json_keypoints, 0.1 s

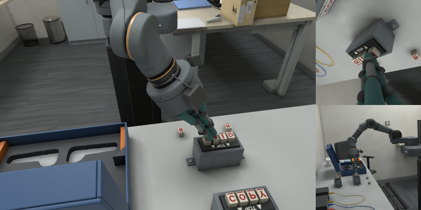R 647 169 100, 1 51 -86, 0 -86 -51, 2. Camera 1015 14 490, -79 7 -61, 13 99 -5
{"arm": {"points": [645.5, 107.7, 203.0, 646.6, 178.6, 105.5, 646.6, 159.7, 94.3]}}

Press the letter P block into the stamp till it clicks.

{"arm": {"points": [646.7, 111.3, 187.6, 646.6, 180.3, 89.0, 646.6, 162.9, 78.8]}}
